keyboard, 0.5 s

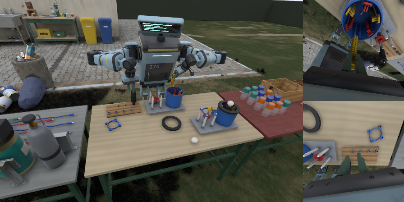R -125 563 876, 0 100 -1, -88 0 -48, 23. L 228 541 1093, -37 85 38, -72 -1 -69, 13. Base. Camera 833, 3 59 80, 100 -4 0

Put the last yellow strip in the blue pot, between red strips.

L> a12 f10 w5 i2 j1 x5
